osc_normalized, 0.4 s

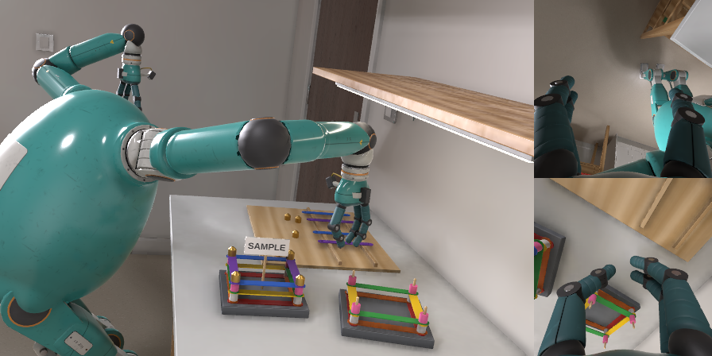R 440 -478 98, 6 1 -100, 100 6 6, 20, tips 0 -19 145, 12 18 147, -12 18 147. L 264 390 236, 0 -1 -100, 0 -100 1, 126, tips 0 75 145, 12 -74 147, -12 -74 147. Base. Camera -450 -1351 537, 58 78 -25, 82 -57 11

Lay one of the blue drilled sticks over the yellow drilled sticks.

[0.343, 0.476, -0.062, -0.016, 0.027, 0.357, 0.68, 0.000, 0.000, 0.000, 0.000, 0.000, 0.000, 0.000, 0.000, 0.000, 0.000, 0.000, 0.000, 0.000, 0.000, 0.000, -1.00, 0.000, 0.000, 0.000, 0.000, 0.000, 0.000, 0.000, 0.000, 0.000, 0.000, 0.000, 0.000]
